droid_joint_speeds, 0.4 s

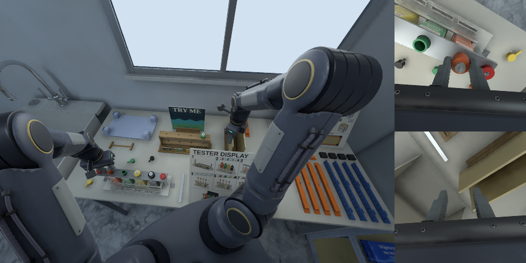R joints -15 14 -42 117 -13 45 -47, 350 -359 212, 0 0 -100, 50 -87 0, 42. L joints -26 45 -38 101 9 39 162, 474 216 138, 0 0 -100, 16 99 0, 29. Torso joints 592. Base. Head -25 52. Camera 41 -32 799, 56 -26 -79, -42 -91 0

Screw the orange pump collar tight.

[0.00, 0.00, 0.00, 0.00, 0.00, 0.00, 0.00, 0.62, 0.03, -0.01, 0.04, 0.00, -0.05, 0.00, -0.49, 0.83, 0.000, 0.000, 0.000, 0.000, 0.00, 0.00]
